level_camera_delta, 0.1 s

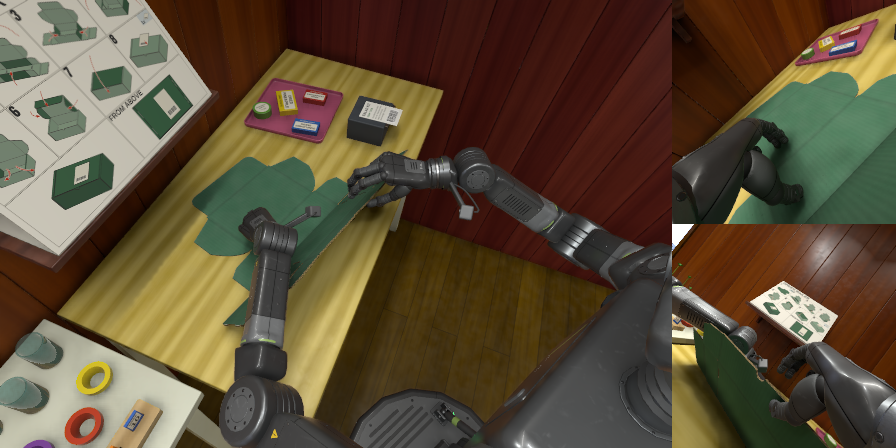R 80 638 528, -69 72 -1, -72 -69 -1, 40, tips 14 19 125, 24 74 126, 6 74 125, -10 40 66, -21 39 59. L -130 829 557, 6 98 21, 60 13 -79, 65, tips 16 -7 125, 24 -87 126, 7 -87 125, -10 -40 66, -22 -39 60. Base. Camera 852, 3 81 58, 100 -4 0

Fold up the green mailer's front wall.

R514520489500501501497t501504499m500500500r500500500l500500500 L501508499500500501501t501501500i500499499r500500499l500500500 B500500500
